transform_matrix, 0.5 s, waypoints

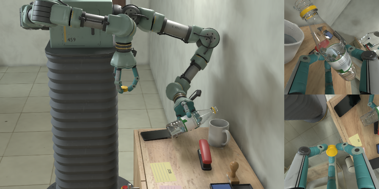R 418 175 261, 0 0 -100, 85 53 0, 26, tips 0 -21 145, 19 10 145, -18 11 145. L 421 446 105, 97 11 -20, 23 -31 92, 44, tips 0 46 147, 10 -19 142, -11 -20 142. Camera 1843 121 815, -92 8 -38, 8 100 1
right matrix: -0.532 0.847 -0.001 0.418 0.847 0.532 -0.004 0.175 -0.003 -0.003 -1.000 0.261; gripper: 0.026; thumb: 0.000 -0.021 0.145; index: 0.019 0.010 0.145; middle: -0.018 0.011 0.145
left matrix: -0.038 0.228 0.973 0.421 0.943 -0.315 0.110 0.446 0.331 0.922 -0.203 0.105; gripper: 0.044; thumb: 0.000 0.046 0.147; index: 0.010 -0.019 0.142; middle: -0.011 -0.020 0.142

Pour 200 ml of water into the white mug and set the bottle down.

right gripper: 0.011; thumb: 0.001 -0.013 0.142; index: 0.008 0.004 0.141; middle: -0.011 0.007 0.143
left matrix: -0.033 0.239 0.970 0.419 0.900 -0.415 0.133 0.453 0.435 0.878 -0.202 0.118; gripper: 0.029; thumb: 0.000 0.027 0.143; index: 0.014 -0.008 0.142; middle: -0.016 -0.009 0.142
